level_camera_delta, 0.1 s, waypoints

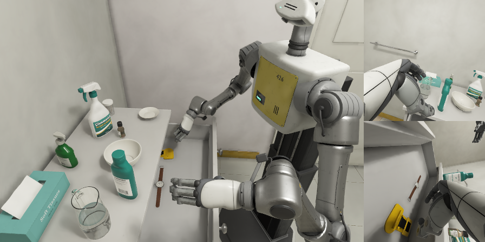R -49 851 1004, -65 76 1, -9 -7 -99, 28, tips 14 19 124, 17 79 124, 6 47 81, -11 43 72. L 14 509 413, -50 57 65, 86 32 39, 80, tips 11 -3 134, 25 -99 135, 6 -98 135, -11 -99 131. Camera 984, -1 59 81, 100 2 0

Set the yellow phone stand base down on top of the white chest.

R491528502501498499489t501507499i501492500m500500500r500500500 L539566528487507507489t501494500i500507500m500507500r500507500
